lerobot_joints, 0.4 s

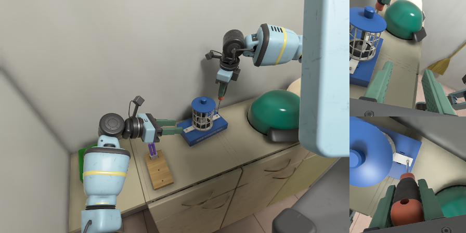R joints 125 27 -99 74 -80 90 18, 591 -182 205, 9 -2 -100, 46 -88 6, 31. L joints 87 34 -54 76 130 -80 -52, 535 93 218, -23 -90 -36, -96 15 24, 44. Torso joints 467. Base. Camera 168 308 690, 61 -36 -71, -56 -83 -6
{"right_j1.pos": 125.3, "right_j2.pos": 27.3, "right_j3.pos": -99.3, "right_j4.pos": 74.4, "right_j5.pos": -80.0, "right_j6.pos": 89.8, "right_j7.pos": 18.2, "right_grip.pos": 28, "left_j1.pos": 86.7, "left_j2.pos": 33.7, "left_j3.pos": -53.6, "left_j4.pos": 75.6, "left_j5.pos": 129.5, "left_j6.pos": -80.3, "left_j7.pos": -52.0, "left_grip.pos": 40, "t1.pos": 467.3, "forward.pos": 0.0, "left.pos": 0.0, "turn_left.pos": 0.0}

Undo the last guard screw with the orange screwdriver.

{"right_j1.pos": 124.6, "right_j2.pos": 27.8, "right_j3.pos": -99.5, "right_j4.pos": 75.2, "right_j5.pos": -80.6, "right_j6.pos": 89.0, "right_j7.pos": 18.5, "right_grip.pos": 0, "left_j1.pos": 86.7, "left_j2.pos": 33.6, "left_j3.pos": -53.6, "left_j4.pos": 75.6, "left_j5.pos": 129.5, "left_j6.pos": -80.3, "left_j7.pos": -52.0, "left_grip.pos": 40, "t1.pos": 467.4, "forward.pos": 0.0, "left.pos": 0.1, "turn_left.pos": 0.0}
